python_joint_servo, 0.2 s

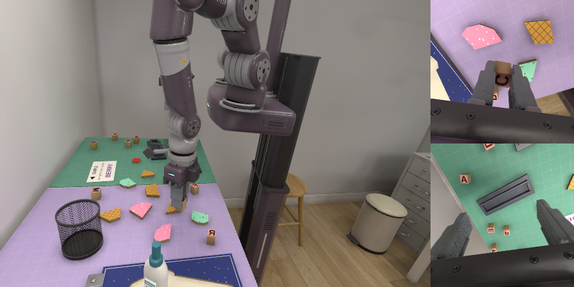R joints -6 10 28 128 0 15 6, 313 -160 1131, 0 0 -100, 0 100 0, 94. L joints 43 34 40 121 0 -14 113, 219 335 994, -1 -1 -100, -42 -91 1, 23. Torso joints 923. Base. Camera 196 852 1392, -10 -91 -39, -99 6 11
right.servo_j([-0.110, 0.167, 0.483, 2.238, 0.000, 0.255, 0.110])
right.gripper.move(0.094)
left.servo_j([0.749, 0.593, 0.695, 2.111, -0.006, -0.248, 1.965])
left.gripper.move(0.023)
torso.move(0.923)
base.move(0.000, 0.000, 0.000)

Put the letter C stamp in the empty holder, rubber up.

right.servo_j([-0.110, 0.165, 0.483, 2.240, 0.000, 0.254, 0.110])
left.servo_j([0.751, 0.592, 0.696, 2.112, -0.007, -0.249, 1.965])
left.gripper.move(0.000)
